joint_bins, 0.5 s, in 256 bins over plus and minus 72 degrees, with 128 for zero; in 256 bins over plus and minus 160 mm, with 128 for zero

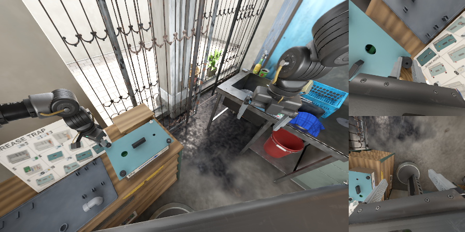R joints 145 54 -125 139 -75 28 -156, 358 -350 431, 0 0 -100, -58 -81 0, 110. L joints 92 43 -110 102 -71 -3 120, 500 323 194, 0 0 -100, 48 88 0, 26. Torso joints 893. Base. Camera 128 -12 767, 66 -10 -74, -15 -99 0

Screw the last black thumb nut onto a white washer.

127 128 128 129 129 126 128 255 131 97 125 102 131 140 159 2 132 128 128 128
